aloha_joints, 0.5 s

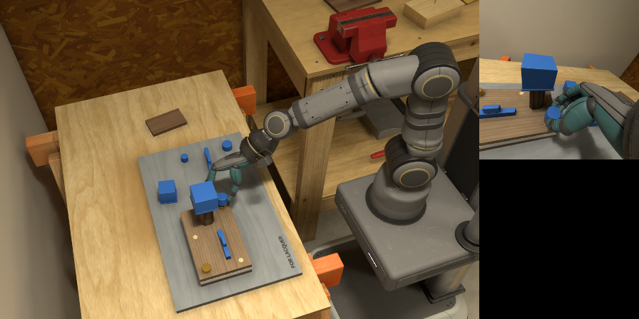R joints 20 -3 1 127 48 18 -14, 487 -75 830, 30 42 -86, 81 -59 -1, 20, tips 13 22 104, 20 55 105, 6 55 105. Torso joints 343. Base. Camera 655 597 1776, -19 -61 -77, -95 32 -2
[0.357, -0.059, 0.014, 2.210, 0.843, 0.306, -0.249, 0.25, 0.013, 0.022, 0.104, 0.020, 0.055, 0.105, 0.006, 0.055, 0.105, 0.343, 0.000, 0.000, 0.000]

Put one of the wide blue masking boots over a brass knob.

[0.343, -0.048, 0.014, 2.225, 0.898, 0.268, -0.310, 0.06, 0.013, 0.030, 0.102, 0.019, 0.052, 0.104, 0.006, 0.052, 0.104, 0.343, 0.000, 0.000, 0.000]
